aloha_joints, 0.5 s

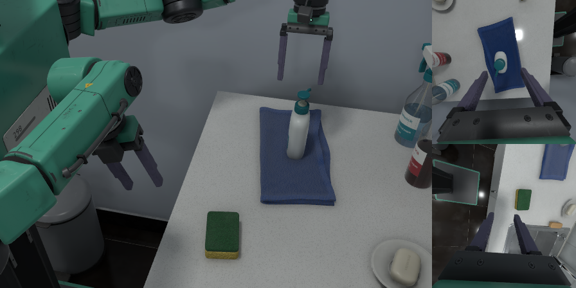R joints 108 48 -93 132 -88 80 -13, 314 -44 185, 25 15 -96, 96 11 26, 45. L joints 80 40 -40 41 -117 110 -94, 554 307 207, 1 -21 -98, -100 -2 -1, 75. Torso joints 845. Camera 562 -570 778, -16 73 -67, 98 22 0
[1.392, 0.690, -0.707, 0.711, -2.038, 1.927, -1.645, 0.93, 1.878, 0.833, -1.620, 2.297, -1.537, 1.394, -0.219, 0.56, 0.845]

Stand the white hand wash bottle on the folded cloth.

[1.375, 0.837, -0.761, 0.963, -1.867, 2.005, -1.506, 0.93, 1.876, 0.833, -1.621, 2.294, -1.538, 1.393, -0.223, 0.56, 0.845]
